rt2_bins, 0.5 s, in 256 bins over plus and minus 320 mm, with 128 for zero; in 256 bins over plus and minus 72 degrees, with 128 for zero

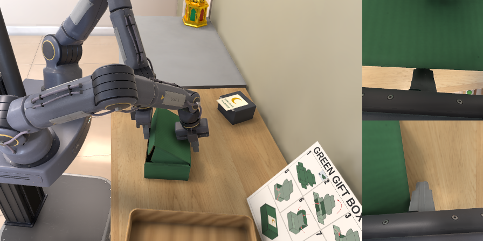R 584 -15 46, 25 3 -97, 97 7 25, 0. L 406 -16 87, 11 -9 -99, 6 -99 9, 0. Base. Camera 507 -795 842, 1 76 -65, 99 6 9

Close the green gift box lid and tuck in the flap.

0 127 128 131 128 128 128 255 131 129 129 121 136 127 254 128 128 128
